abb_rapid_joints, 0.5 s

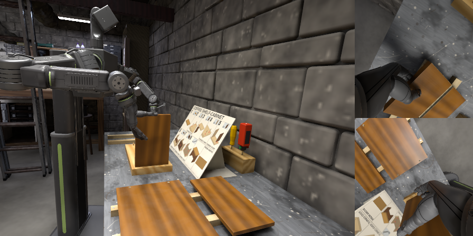R joints 114 113 -122 130 -96 62 -14, 379 -381 230, 77 48 -42, -36 -22 -91, 81, tips 13 -10 103, 18 89 104, 3 90 105, -11 90 102, -24 88 86. L joints 80 81 -121 112 99 -41 111, 353 282 82, 3 -88 -48, 1 -48 88, 10, tips 14 -29 103, 16 -53 104, 3 -52 105, -10 -52 101, -23 -70 92. Torso joints 779. Base. Camera 444 -1114 406, 5 98 -19, 100 -4 5
T_ROB_R: MoveAbsJ [114.2,113.5,-121.6,129.9,-96.4,61.6,-14.4], vmax, fine, tool0;
T_ROB_R: g_MoveTo 80.6;
T_ROB_R: Set_thumb [12.5,-10.4,103.3];
T_ROB_R: Set_index [17.7,89.0,104.3];
T_ROB_R: Set_middle [3.3,89.6,105.3];
T_ROB_R: Set_ring [-10.5,89.9,102.2];
T_ROB_R: Set_little [-23.7,87.9,85.8];
T_ROB_L: MoveAbsJ [80.3,81.2,-120.9,112.5,98.7,-41.1,110.5], vmax, fine, tool0;
T_ROB_L: g_MoveTo 10.4;
T_ROB_L: Set_thumb [13.8,-29.3,102.8];
T_ROB_L: Set_index [16.2,-52.7,104.4];
T_ROB_L: Set_middle [3.4,-51.9,104.6];
T_ROB_L: Set_ring [-10.0,-52.2,101.2];
T_ROB_L: Set_little [-22.7,-70.3,91.9];
Set_torso [779.2];
Set_base [0.0,0.0,0.0];

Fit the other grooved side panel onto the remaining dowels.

T_ROB_R: MoveAbsJ [114.2,113.4,-121.7,129.8,-96.4,61.5,-14.4], vmax, fine, tool0;
T_ROB_L: MoveAbsJ [89.7,77.7,-114.8,129.8,80.6,-61.7,143.5], vmax, fine, tool0;
T_ROB_L: g_MoveTo 0.0;
T_ROB_L: Set_thumb [15.0,-55.0,90.5];
T_ROB_L: Set_index [17.5,-39.0,99.7];
T_ROB_L: Set_middle [3.7,-44.0,101.9];
T_ROB_L: Set_ring [-10.1,-51.5,101.3];
T_ROB_L: Set_little [-22.7,-68.3,91.9];
Set_base [0.0,-0.1,0.0];
